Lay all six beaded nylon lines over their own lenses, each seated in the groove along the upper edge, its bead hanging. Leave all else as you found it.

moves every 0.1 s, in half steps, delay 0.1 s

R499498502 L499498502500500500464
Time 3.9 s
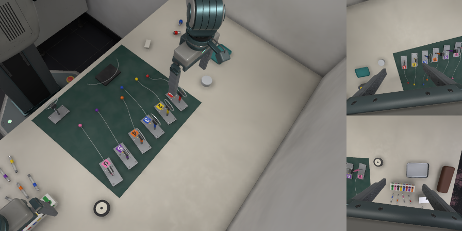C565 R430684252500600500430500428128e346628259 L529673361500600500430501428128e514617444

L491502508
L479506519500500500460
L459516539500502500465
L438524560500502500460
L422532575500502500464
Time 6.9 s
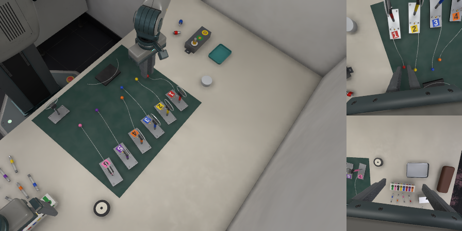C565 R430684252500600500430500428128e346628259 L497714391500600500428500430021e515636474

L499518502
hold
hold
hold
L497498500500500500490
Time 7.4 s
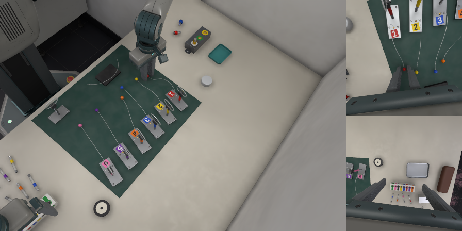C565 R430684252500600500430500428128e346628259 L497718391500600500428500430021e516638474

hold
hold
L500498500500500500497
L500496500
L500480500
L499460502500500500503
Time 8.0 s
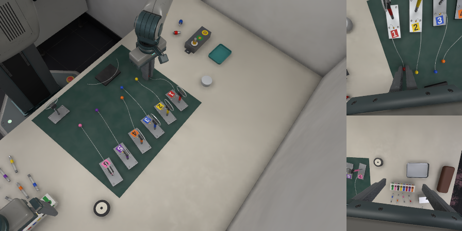C565 R430684252500600500430500428128e346628259 L497717391500600500428500430011e515638474

L495426506500498500500
L494400513500496500497e490458515
L500378513500496500500e487448515
L511370509500494500500
L525368495
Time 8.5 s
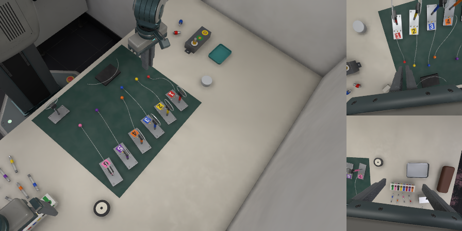C565 R430684252500600500430500428128e346628259 L497700393500600499430500429011e514632476

L538374483502494501500
L552386461
L564400444501494498500e501450438
L570418428501494498500e502452420
L571434421501494498500e503458413
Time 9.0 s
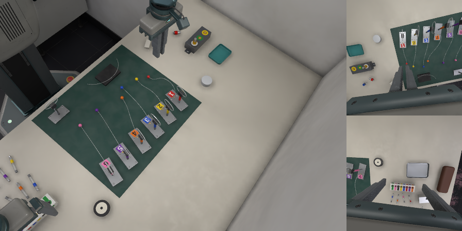C565 R430684252500600500430500428128e346628259 L509673384499600500433500426011e513619469

L563454427e504472419
L552470439e503484432
L537484458e502492452
L525492471
L514496483
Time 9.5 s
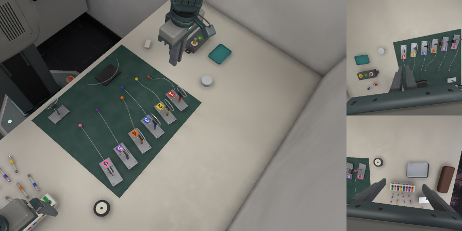C565 R430684252500600500430500428128e346628259 L520667372499600501434500425011e513615455

L509498489
L505498494498500499500
hold
hold
hold
hold
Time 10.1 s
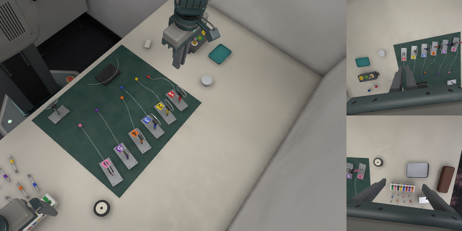C565 R430684252500600500430500428128e346628259 L521667370500600500434500425011e513615454

hold
L496498502
hold
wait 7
L487508512500500500505
L471522525500502500510
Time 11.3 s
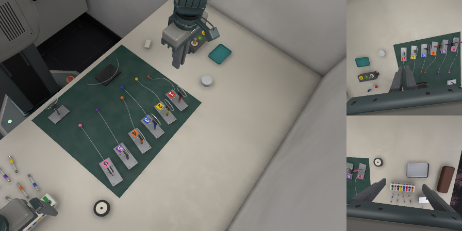C565 R430684252500600500430500428128e346628259 L521667371500600500434500424011e513615454

L449542544
L432558558500502500500
L423574568500502500500e502536565
L420586568500504500500e501538564
L428602562e501542554
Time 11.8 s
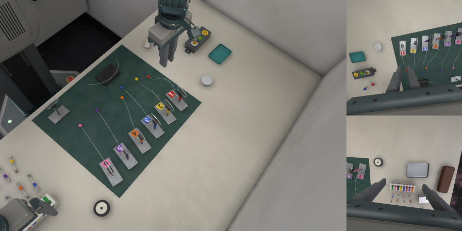C565 R430684252500600500430500428128e346628259 L511676379501600500433500425021e514620464

L437612554500504503500
L452620540
L465620528
L479602516
L489576509500502500500
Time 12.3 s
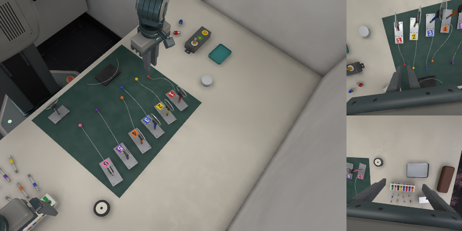C565 R430684252500600500430500428128e346628259 L499703390500600500432500427021e515633474

L493542505
hold
hold
hold
L500498500
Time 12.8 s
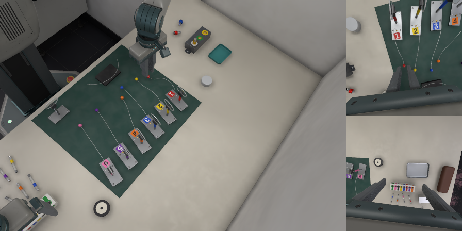C565 R430684252500600500430500428128e346628259 L498710391500600500431500427021e515635474

hold
L500506500
L500518500
L500530500
L500534500e503512490
L498530499e503510490
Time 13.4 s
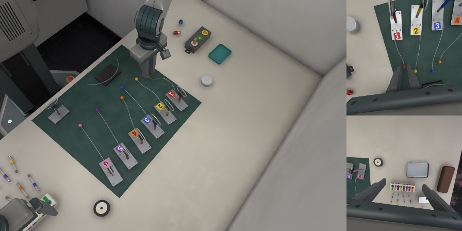C565 R430684252500600500430500428128e346628259 L498714391500600500431500428021e515637473

L498522499e502504491
hold
L499504502
hold
hold
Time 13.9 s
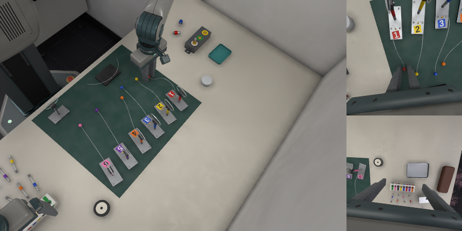C565 R430684252500600500430500428128e346628259 L498718391500600500431500428021e516638473

L499498502500500500490
hold
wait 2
L498488499
L498472499
L497444503
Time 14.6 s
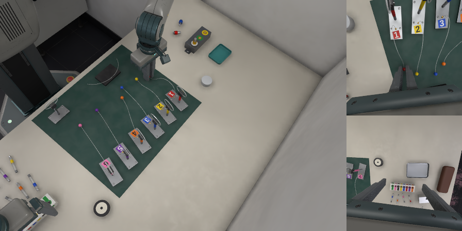C565 R430684252500600500430500428128e346628259 L498717391500600500431500428011e516637473

L491414513500498500500
L493390518
L501374514500496500500e487450515
L516368506e487446502
L529368494e489442488
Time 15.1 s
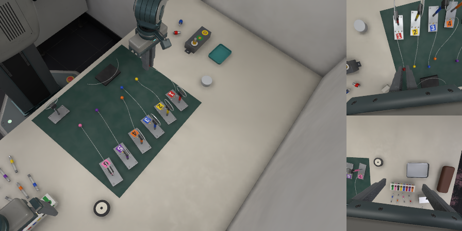C565 R430684252500600500430500428128e346628259 L498697393500600499432500426011e513629477

L543378474502498501500
L556392453500496500500
L566410435
L572426422501496498500
L568444424
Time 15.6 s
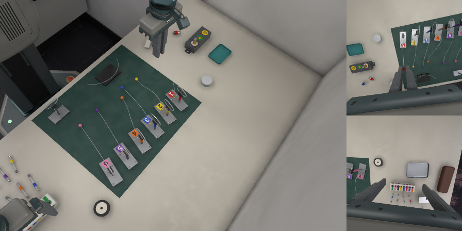C565 R430684252500600500430500428128e346628259 L509673384499600500434499425011e513619467

L557462433
L543478450
L530488465e500488460
L520494477
L512494486
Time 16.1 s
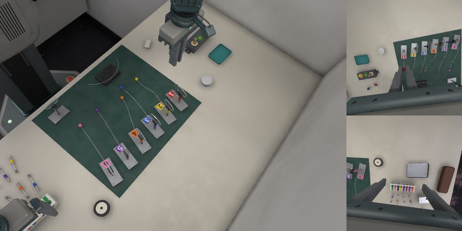C565 R430684252500600500430500428128e346628259 L520667372499600501435500424012e513615455

L505496491
hold
hold
L499498502
hold
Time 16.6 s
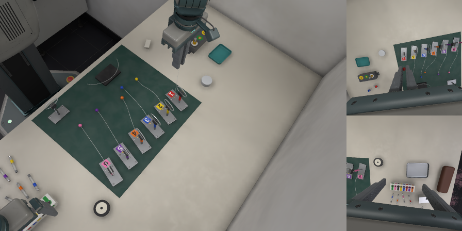C565 R430684252500600500430500428128e346628259 L521667371500600500435500424011e513615454

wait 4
L499498502
L501498498
L503498497
L502498494
L504498493
L505498494
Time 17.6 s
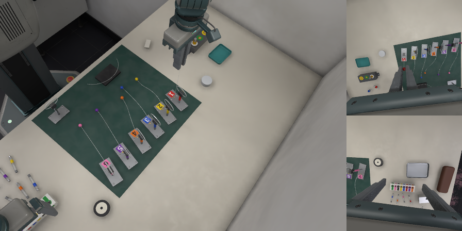C565 R430684252500600500430500428128e346628259 L522667370500600500435500424011e513615453

L505496494
L504496495
L504498493
L505498491
L506498490
